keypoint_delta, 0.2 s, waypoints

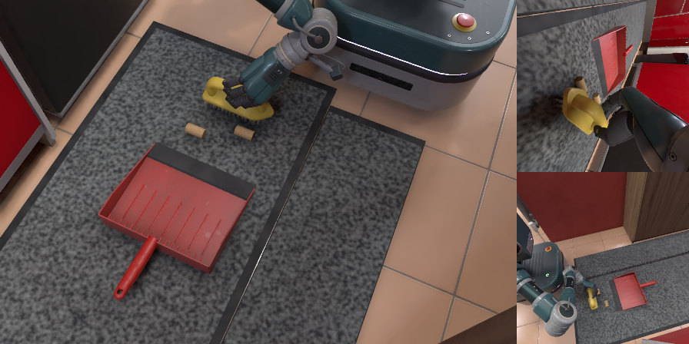R -14 931 665, -60 70 38, -42 14 -90, 20, tips 15 28 124, 21 62 125, 4 65 125, -12 57 122, -27 60 109. Camera 1021, 3 89 45, 100 -3 0

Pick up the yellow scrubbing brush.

R487503471492501485505497511t500513496i500492498m500494498r500499500l500499500
